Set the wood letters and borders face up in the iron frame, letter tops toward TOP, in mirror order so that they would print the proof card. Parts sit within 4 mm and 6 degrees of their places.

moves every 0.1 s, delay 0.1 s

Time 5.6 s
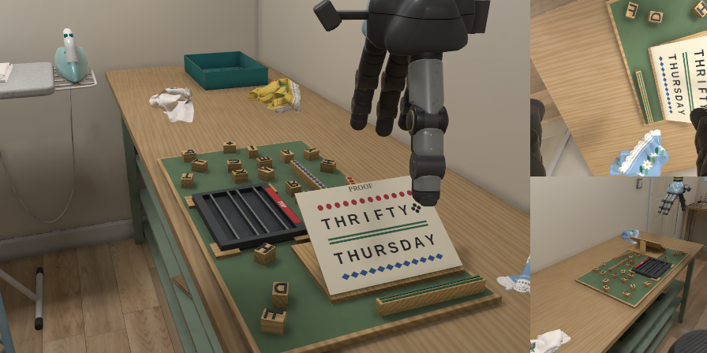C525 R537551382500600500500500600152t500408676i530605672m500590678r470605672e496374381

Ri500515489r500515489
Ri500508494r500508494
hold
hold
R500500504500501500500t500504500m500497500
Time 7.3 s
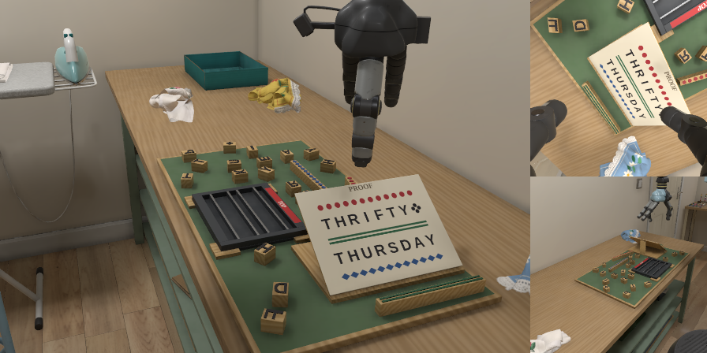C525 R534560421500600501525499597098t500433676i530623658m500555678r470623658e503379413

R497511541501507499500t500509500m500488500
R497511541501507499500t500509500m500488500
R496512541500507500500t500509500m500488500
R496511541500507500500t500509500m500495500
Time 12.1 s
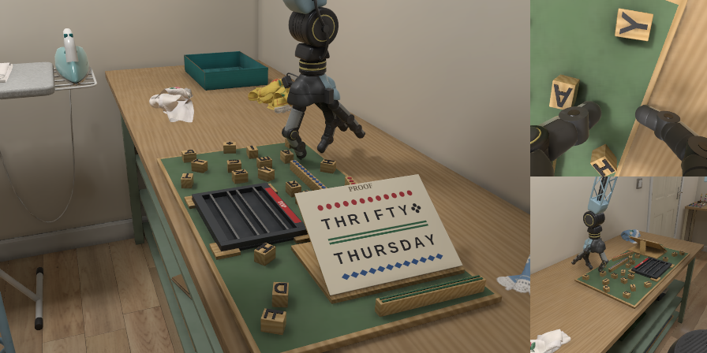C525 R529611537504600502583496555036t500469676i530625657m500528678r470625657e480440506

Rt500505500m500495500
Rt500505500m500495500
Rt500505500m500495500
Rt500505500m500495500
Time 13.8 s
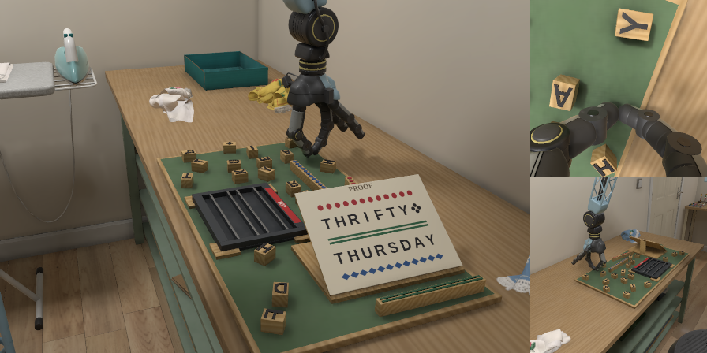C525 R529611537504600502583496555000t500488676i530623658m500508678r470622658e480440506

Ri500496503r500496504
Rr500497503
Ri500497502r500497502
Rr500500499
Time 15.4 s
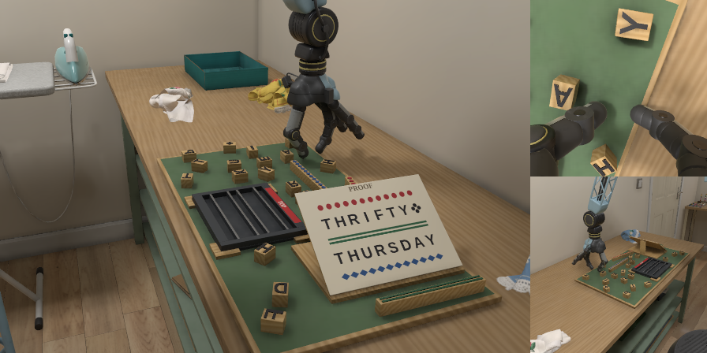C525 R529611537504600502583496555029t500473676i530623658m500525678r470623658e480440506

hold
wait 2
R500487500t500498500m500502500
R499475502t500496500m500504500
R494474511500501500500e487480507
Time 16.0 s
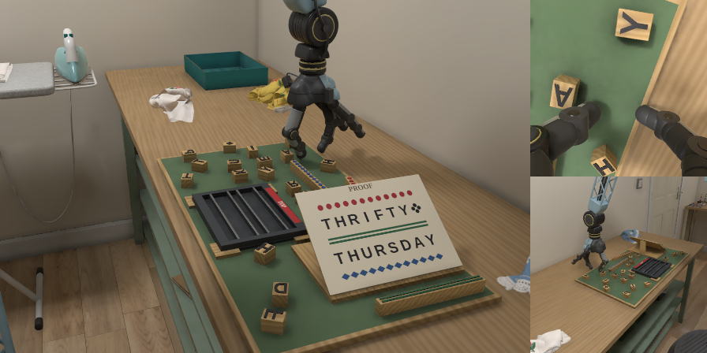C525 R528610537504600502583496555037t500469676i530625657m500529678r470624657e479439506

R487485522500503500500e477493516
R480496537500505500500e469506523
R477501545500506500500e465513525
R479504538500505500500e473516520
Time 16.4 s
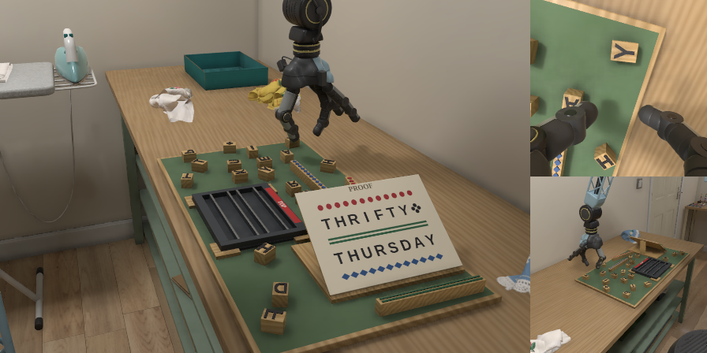C525 R524602545504600503585495552044t500465676i530625657m500532679r470625657e472434511

R487504524500503500500
R494503510500502500500
hold
R500500500
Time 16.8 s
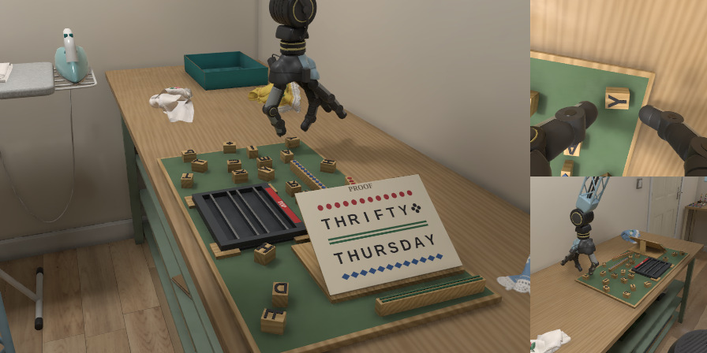C525 R518604557504600502588496548044t500465676i530625657m500532679r470625657e464439517

hold
hold
hold
R500507500t500502500m500497500
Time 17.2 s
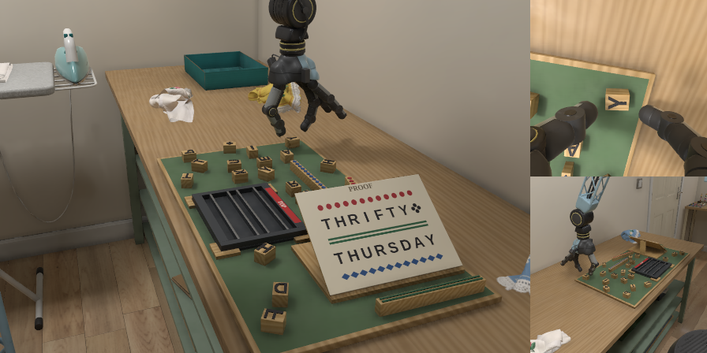C525 R518604557504600502588496547044t500465676i530625657m500532679r470625657e464439517

R500515500t500505500m500494500
R500519500
R500514500t500505500m500494500
R500507500t500505500m500494500
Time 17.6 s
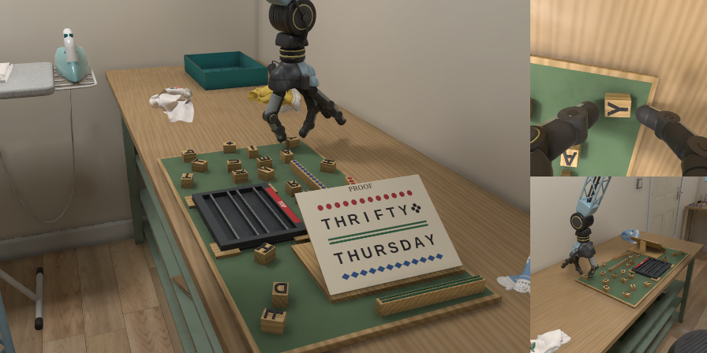C525 R518609557503600502588496547036t500468676i530625657m500528679r470625657e464444517

Rt500505500m500494500
R500500500t500505500m500494500
Rt500501500m500498499
Rt500502499i500497503m500496498r500497503
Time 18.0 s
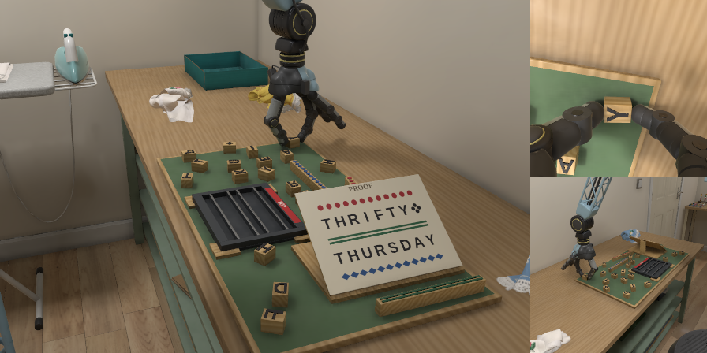C525 R518611557504600502588496547027t500473676i530625657m500523679r470625657e465445517

Rt500501499i500495505r500496504
Rr500495504
R500493500t500504499i500496503m500494498r500492506
R500480500i500496504r500492506
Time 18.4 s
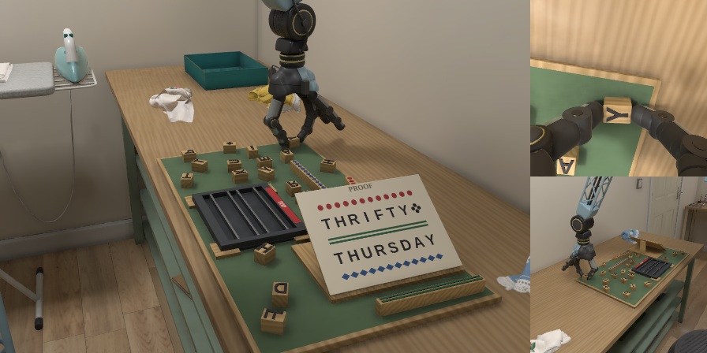C525 R518611557504600502588496547027t500472676i530621660m500522678r470621660e465445517

R498475496500495500500i500494505m500494498r500492506
R494481487500486500500i500492506r500493505
R489491476500475500500t500504499m500493498r500492505
R485493467500465500500i500497502r500492505
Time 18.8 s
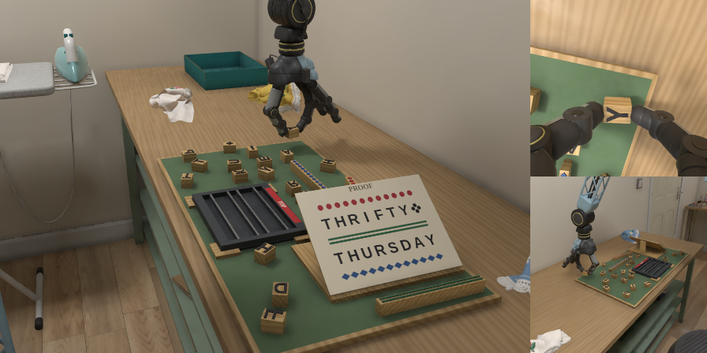C525 R517604555504600503584496554026t500473676i530615665m500522678r470612667e465437516

R482494461500459500500i500497502r500493504
R481494459500456501500i500497502
R481495459499456501500
R481495460499456501500
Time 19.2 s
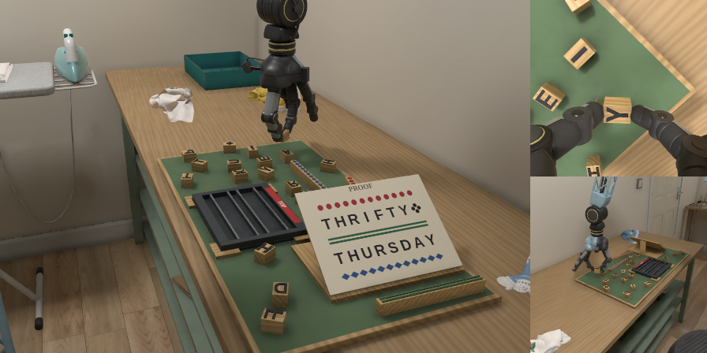C525 R510601541503600505544495590026t500473676i530610669m500522678r470604671e476426506

R480496460499457501500
R481497460500457501500
R481498459500456501500
R481498460500456500500
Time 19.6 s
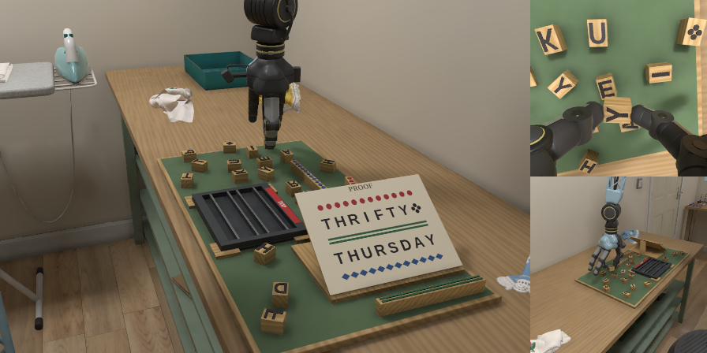C525 R503600527500600504492496600026t500473676i530608670m500522678r470603672e485419497

R481498460499457500500
R480500460499457500500
R481500460499457501500
R481501460499457501500
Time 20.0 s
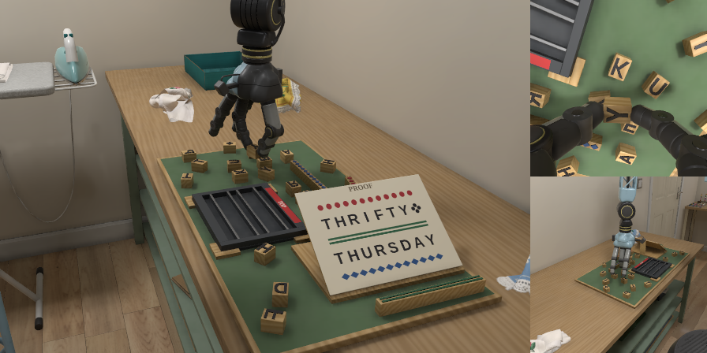C525 R495599509498600503430496571026t500473676i530608670m500522678r470603672e489416491

R482501460500457500500
R480502460500457500500
R481502461499457500500e482504519
R482503462499459500500
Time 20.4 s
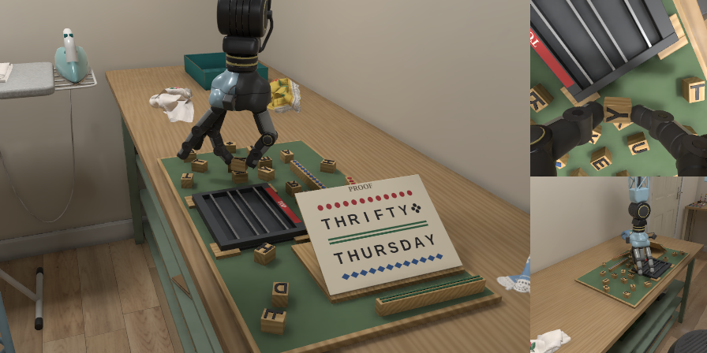C525 R487600493496600501402496518026t500473676i530608670m500522678r470603672e487415493

R485503468500466500500
R489503477500476500500
R494503487499486500500
R498502494499494500500
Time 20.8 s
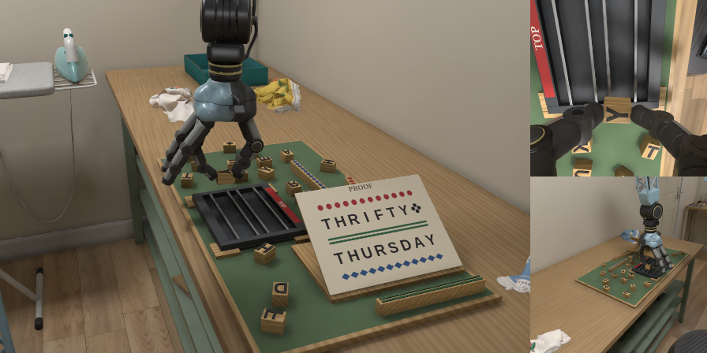C525 R480601480496600499405496470026t500473676i530608670m500522678r470603672e479418502

hold
hold
hold
R498504502501500498500
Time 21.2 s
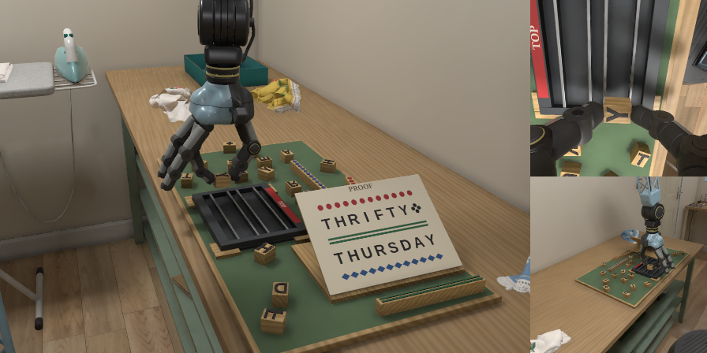C525 R480601479496600498407496465026t500473676i530608670m500522678r470603672e477420504

R496508502501500497500
R495512502
R498513501
R502511500
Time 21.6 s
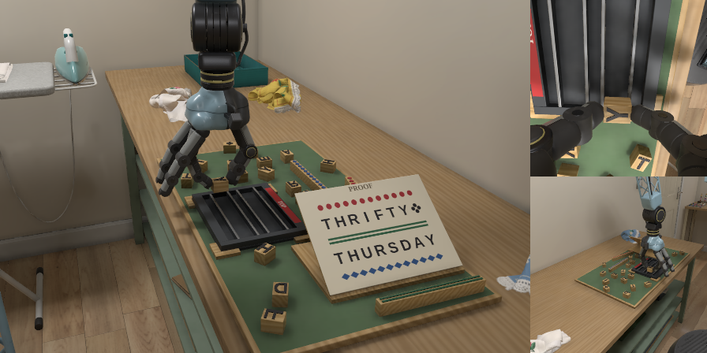C525 R478605480498600499407498464026t500473676i530608670m500522678r470603672e472424509

R501508500501500500500
R500505501
R499504500t500505499i500499501m500494499
R499504500
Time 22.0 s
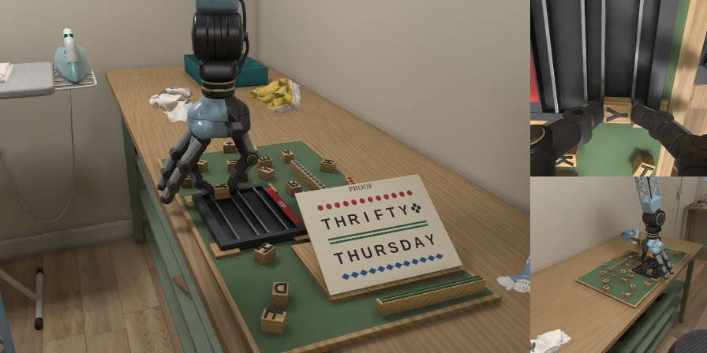C525 R479608480498600500406498465026t500473676i530608670m500522678r470603672e472428510

R499504501
Ri500502498
hold
R500500500
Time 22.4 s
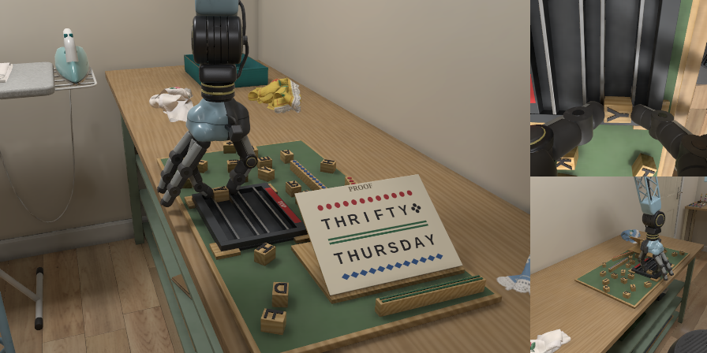C525 R478609480498600500407498465026t500473676i530608670m500523679r470603672e471429511

Ri500498501m500493498
Ri500495503
Rt500502499i500498501m500497499
Rt500499500i500502499m500500501
Rm500501500
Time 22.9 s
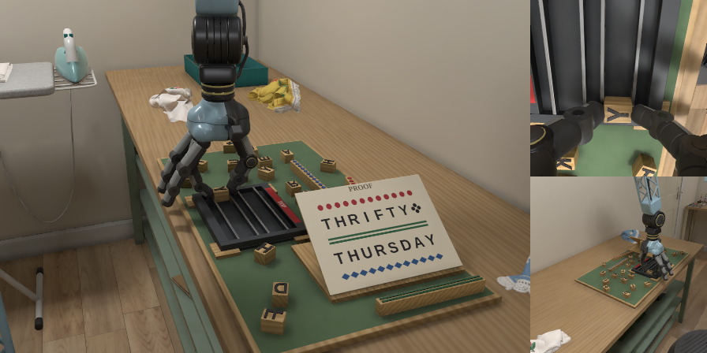C525 R478609480498600500407498465026t500473676i530606671m500523679r470603672e471429511

Rt500499500
Rt500499500m500501499
Rt500498500
Rt500497500m500503500
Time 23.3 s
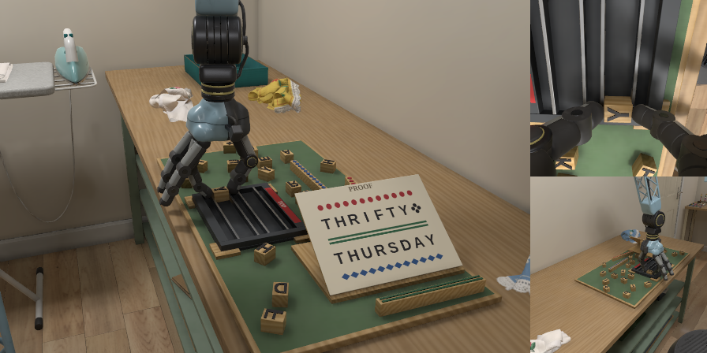C525 R478609480498600500407498465029t500472676i530610669m500524679r470603672e471429511

hold
Rt500499500i500506496m500503500r500509495
Rt500501500i500510492r500513491
Rt500501500i500511491r500517489
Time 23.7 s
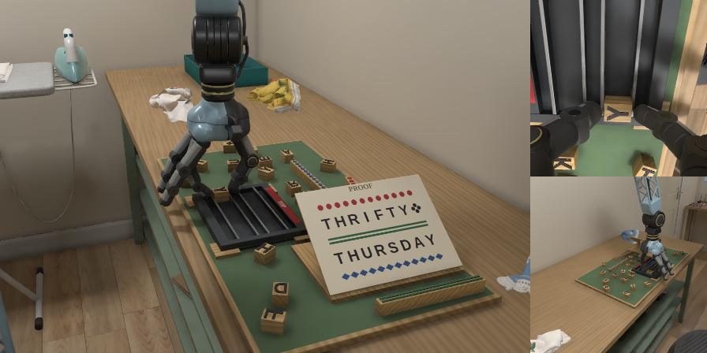C525 R478609480498600500407498465034t500470676i530611668m500527679r470605671e471429511

Ri500509492r500513490
Ri500506495r500509493
Ri500504497m500499500
Rr500503497
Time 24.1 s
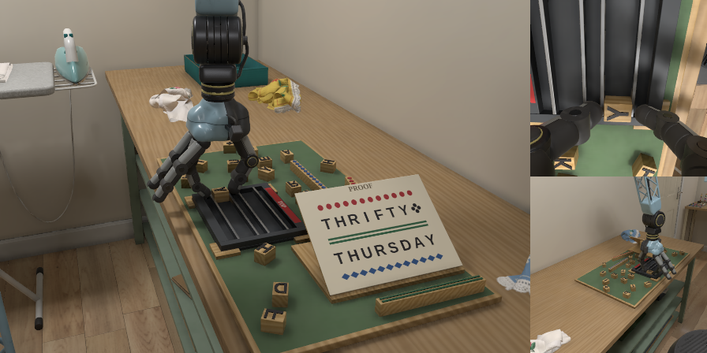C525 R478609480498600500407498465034t500470676i530621659m500528679r470621660e471429511

R500498500t500499500i500501499m500501500r500505496
R500487500t500495500m500505500
R500477501m500506500
R500478511500502500500t500495500r500504496
R500487524500504500500
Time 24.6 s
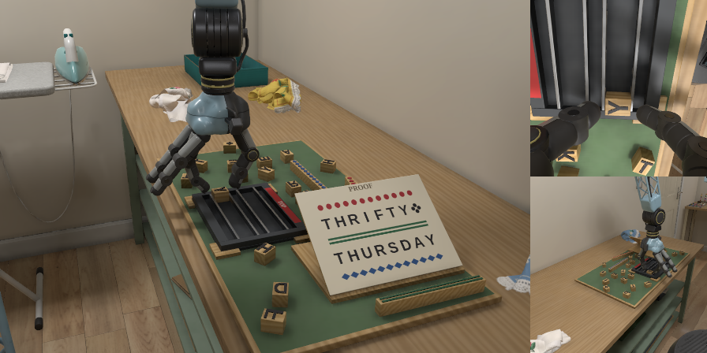C525 R479605480498600500407499465040t500467676i530624657m500531679r470622659e471424510

R500494541499506500500
R500496552499507501500r500504496
R500496558500508501500
R501497558500508501500
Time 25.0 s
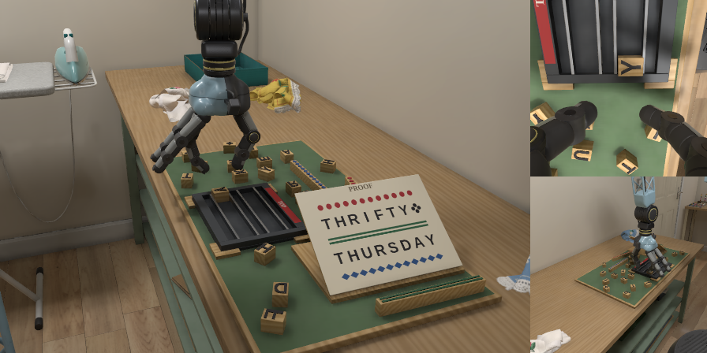C525 R478601495498600499404498471045t500465676i530625657m500533679r470622660e473417507

R500500559500508501500
R500501559500508501500
R500503558501508501500r500504496
R500505557501508501500
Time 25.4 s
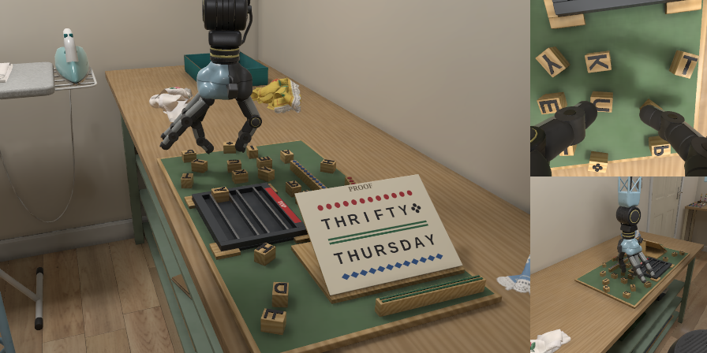C525 R479601518497600499402497483045t500465676i530625657m500533679r470622659e479417502

R500507556501508501500e502520505
R500508552500507501500
R499507539500505500500
R499506525501504500500
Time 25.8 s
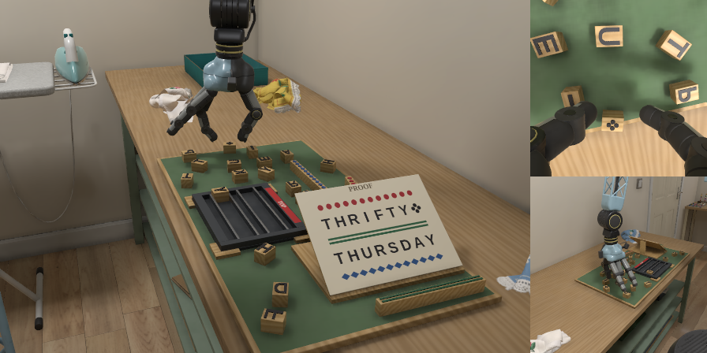C525 R479603538496600499400496492045t500465676i530625657m500533679r470622659e480425503

R500503511
hold
hold
hold
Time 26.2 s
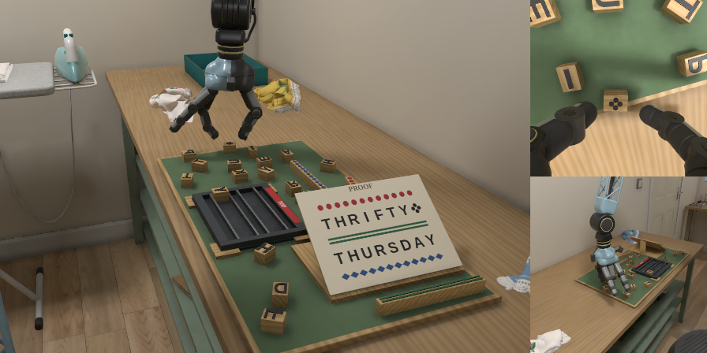C525 R479605547495600500400495497045t500465676i530625657m500533679r470622659e480428504

R501507500t500504500m500495500r500503497
R502513500500499500500t500505500m500494500
R501516500t500505500m500494500
R501513500t500505500m500494500r500503497
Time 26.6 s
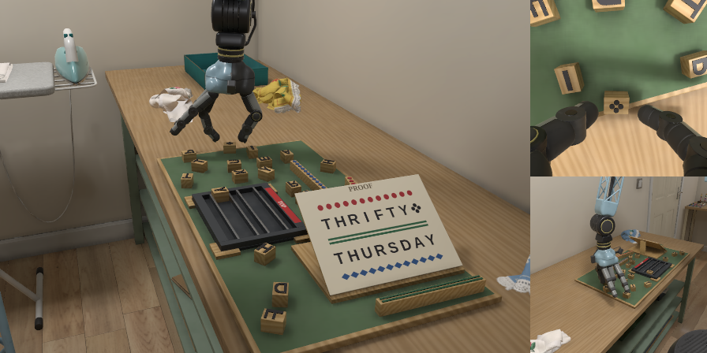C525 R480607547495600500400495497040t500467676i530625657m500530679r470622660e480431505

R500508500t500505500m500494500
R500503500t500505500m500494500
Rt500505500m500494500
Rt500501500m500497499
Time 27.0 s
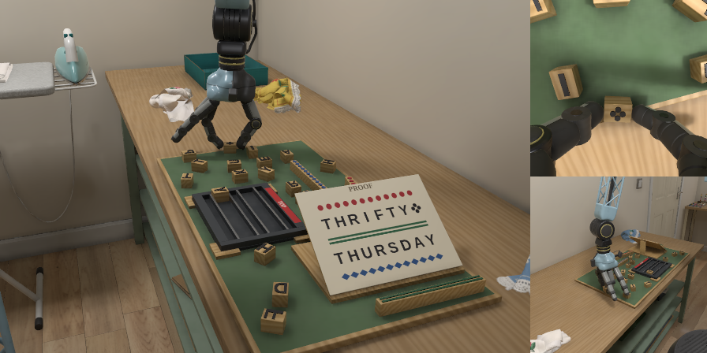C525 R480611548495600500400495496028t500472676i530625657m500524679r470621661e480434505

Rt500502499i500497503m500496498r500502498
Ri500495505r500501499
Ri500494505r500500499
R500493500t500504499i500494505m500494498r500499500
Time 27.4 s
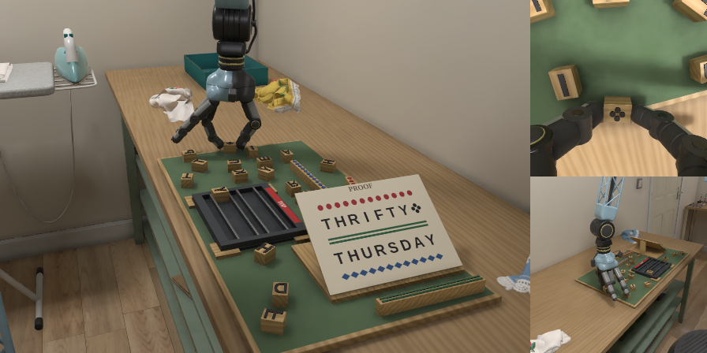C525 R480611548496600500400496496027t500472676i530623659m500522678r470619662e480434505

R500480500i500495504r500498501
R502474494500499500500t500505499i500492505m500493498r500499501
R504480482500498500500i500493505r500499500
R507489466500496500500i500493505
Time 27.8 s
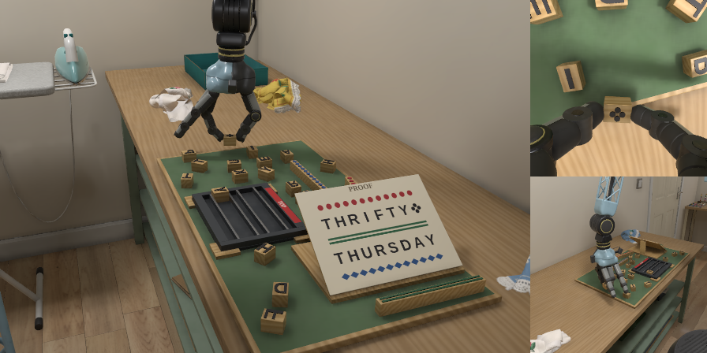C525 R480605547496600500400496496026t500473676i530616664m500522678r470612667e480428504

R510492453500494500500i500492505
R512492444500492500500i500494504r500495503
R512493441499492501500r500492505
R513495441499492501500i500497502r500492505
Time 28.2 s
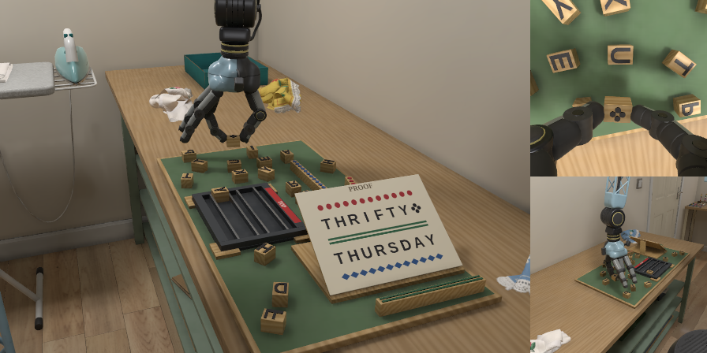C525 R483601530496600500401496488026t500473676i530606671m500522678r470612667e484421499

R513497442499492500500i500498501r500494504
R512498441500492500500
R511500441500492500500
R512502442499492500500
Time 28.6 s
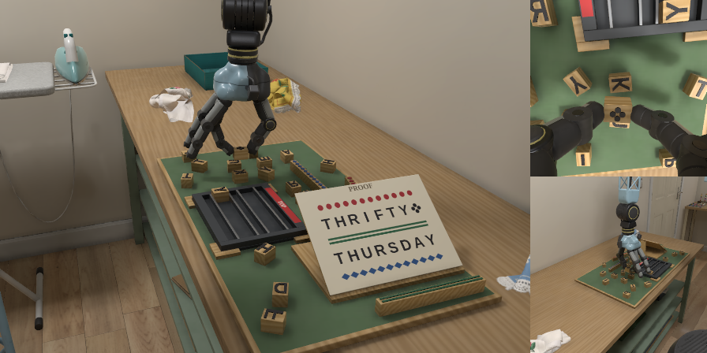C525 R488599510496600499403496478026t500473676i530604672m500522678r470604672e489416492

R512504445499492500500
R510504453499494500500
R507505466500496500500
R504504481
